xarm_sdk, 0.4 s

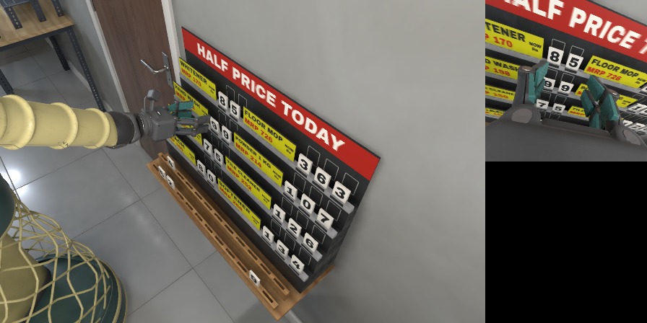R 690 314 390, 62 71 -34, 76 -65 1, 70. Base. Camera 939 -359 989, -11 66 -74, 99 17 -1
arm.set_servo_cartesian([690.3, 313.5, 390.0, 177.5, -70.4, 51.6])
arm.set_gripper_position(533)
base.move(0.0, 0.0, 0.0)

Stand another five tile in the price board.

arm.set_servo_cartesian([656.1, 296.5, 387.8, 177.4, -70.3, 51.7])
